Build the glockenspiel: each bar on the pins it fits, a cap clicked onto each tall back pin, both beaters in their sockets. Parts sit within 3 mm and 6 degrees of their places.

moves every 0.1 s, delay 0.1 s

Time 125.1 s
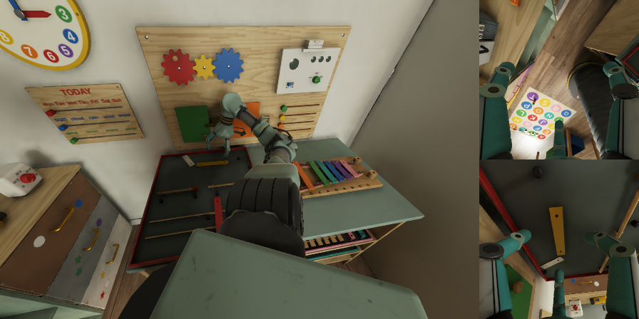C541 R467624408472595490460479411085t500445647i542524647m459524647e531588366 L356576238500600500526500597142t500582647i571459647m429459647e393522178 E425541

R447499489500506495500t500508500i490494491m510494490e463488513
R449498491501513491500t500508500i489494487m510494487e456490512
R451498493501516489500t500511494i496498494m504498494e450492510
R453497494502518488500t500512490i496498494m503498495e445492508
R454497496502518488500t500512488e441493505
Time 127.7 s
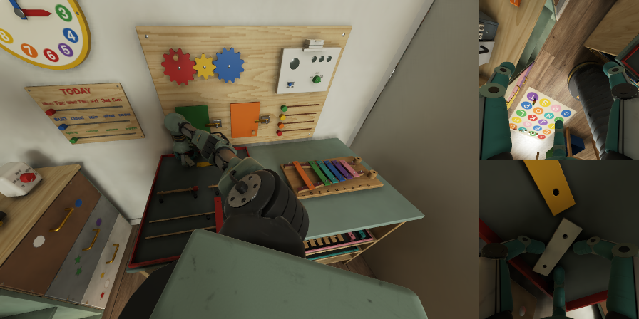C541 R426647412500600500423500436048t500468632i527516632m473516632e477588364 L356576238500600500526500597142t500582647i571459647m429459647e394522178 E425541

hold
Ri501500501
Rm499500501
Rt500504500i496497500m504498500
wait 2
Rt500505500i496498500m504498500
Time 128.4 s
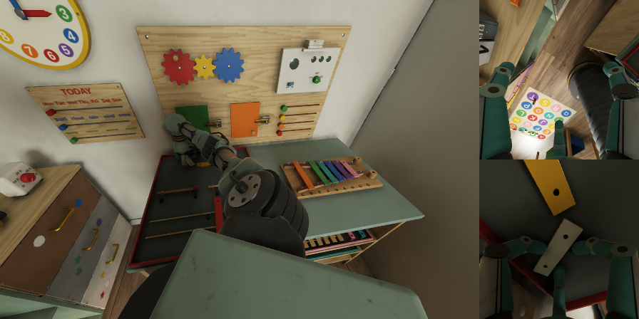C541 R426647412500600500423500436041t500471632i524514632m476515632e477588364 L356576238500600500526500597142t500582647i571459647m429459647e394522179 E425541

Rt500505501i496498501m504498501
Rt500500501m503498501
Rt500499500i496497500m504497500
Ri500499500m504497500
Ri501500500m504497500
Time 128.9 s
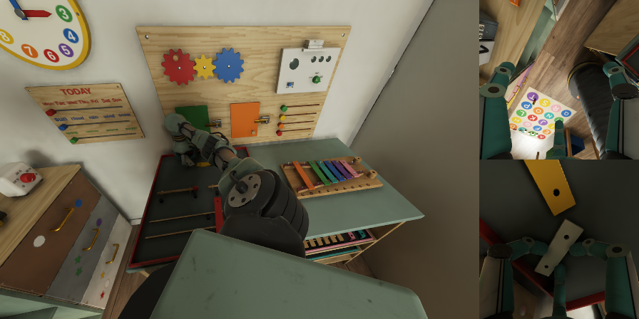C541 R425647412500600500423500436035t500472633i521513633m479513633e477588364 L356576238500600500526500597142t500582647i571459647m429459647e394522179 E425541

Rm504497500
Rm504497500
Rt500502499i499499499m501499499
Rt500505499i495497498m503497498
Rt500507498i492495496m506495496
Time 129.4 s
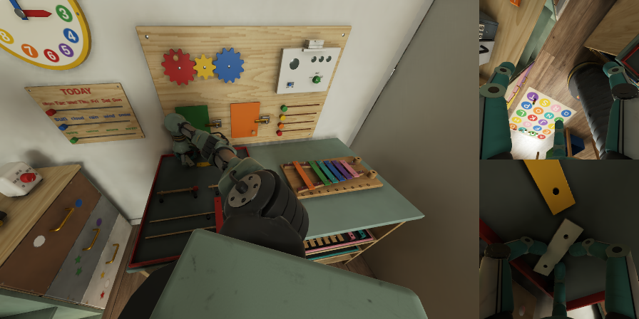C541 R425647412500600500423500436034t500471632i521513632m482512632e477588364 L356576239500600500526500597142t500582647i571459647m429459647e394522179 E425541

R502500498t500508498i492495496m507494496
Ri494495497
Ri497495498m505493496
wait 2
R502494498
R502486497t500508497i499494498m503492496
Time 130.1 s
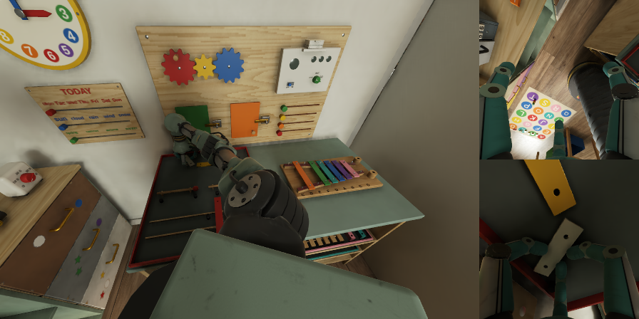C541 R426647412500600500423500436028t500473632i516512631m486512631e477588364 L356576238500600500526500597142t500582647i571459647m429459647e394522179 E425541

R502471497
R504456494i497495497m504494496
R508444487
R513441479
R518452473
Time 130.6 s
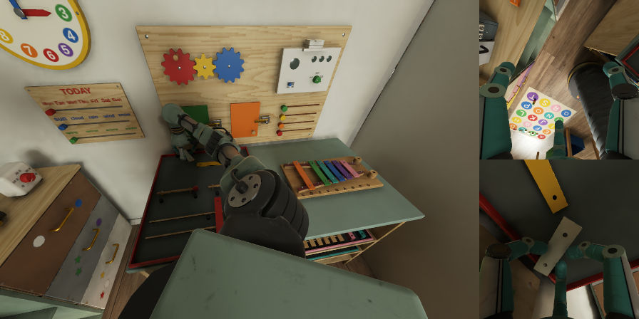C541 R427632409500600500423500436026t500472634i515511630m488511630e484584367 L356576238500600500526500597142t500582647i571459647m429459647e394522178 E425541

R520468470
R515484476
R509493485
hold
hold
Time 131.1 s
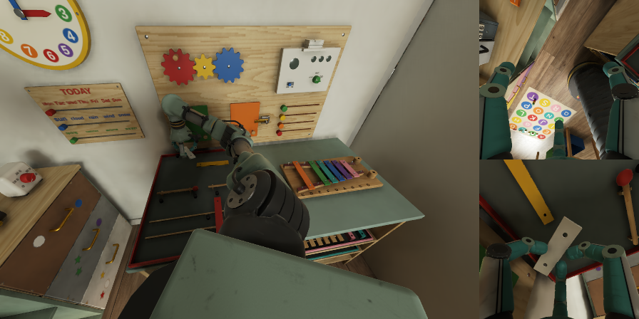C541 R432624401500600500423500436026t500472634i515511630m488511630e494581370 L356576238500600500526500597142t500582647i571459647m429459647e394522178 E425541

hold
hold
B499499496
B497498485
B493495469
B490493453
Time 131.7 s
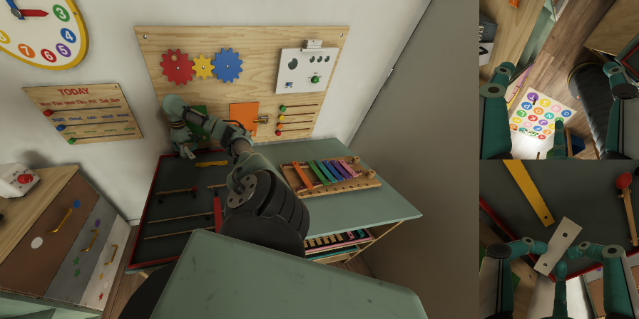C541 R433624401500600500423500436026t500472634i515511630m488511630e497581371 L356576238500600500526500597142t500582647i571459647m429459647e394522181 E425541

B486491440
B484490430
B483489425
B484489425
B484490430
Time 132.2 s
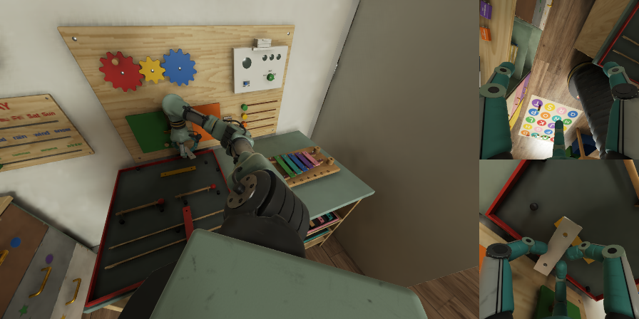C541 R433624401500600500423500436026t500472634i515511630m488511630e499581371 L356575238500600500526500597142t500582647i571459647m429459647e393522181 E425541

B486491438
B489493450
B493495464
B496497481
hold
